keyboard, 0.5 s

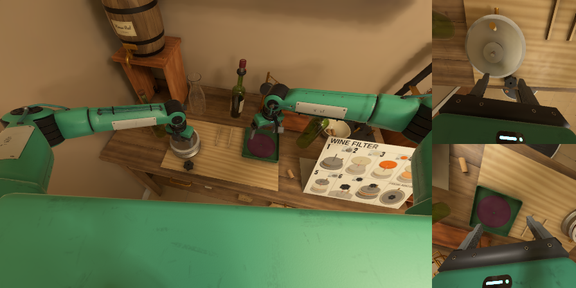R 210 607 434, 0 100 0, -95 0 -31, 100. L -153 662 417, 0 100 0, 94 0 -34, 66. Base. Head 3 58. Camera 802, 0 85 53, 100 0 0

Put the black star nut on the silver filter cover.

L> d12 f38 s58 q52
